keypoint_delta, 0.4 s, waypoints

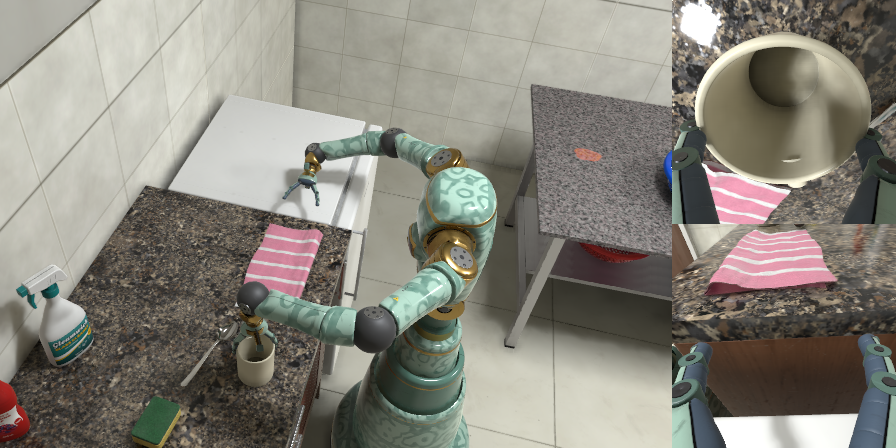R -5 1253 1363, -21 25 -94, -98 0 22, 83, tips 0 -49 96, 0 49 97. L -88 1181 802, 0 100 0, -97 0 -23, 76, tips 0 43 97, 0 -44 97. Camera 1272, 5 70 71, 100 -8 0

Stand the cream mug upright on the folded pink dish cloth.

R500500500496500500505500499i500499500 L503464522513500503484501497t500463498i500556488
